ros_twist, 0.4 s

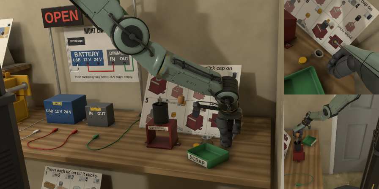R 596 -293 20, 0 0 -100, 96 29 0, 0, tips 18 51 148, 31 62 149, 8 64 150, -13 48 74. Camera -367 -731 494, 74 63 -25, 63 -77 -8

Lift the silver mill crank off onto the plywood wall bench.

twist: {linear: {x: -0.010, y: 0.024, z: 0.103}, angular: {x: 0.05, y: 0.02, z: 0.00}}
gripper: {position: 0.037}
thumb: {thumb_x: -0.001, thumb_y: -0.060, thumb_z: 0.002}
index: {index_x: -0.001, index_y: 0.053, index_z: 0.001}
middle: {middle_x: 0.000, middle_y: 0.054, middle_z: 0.002}
ring: {ring_x: 0.000, ring_y: 0.000, ring_z: 0.016}
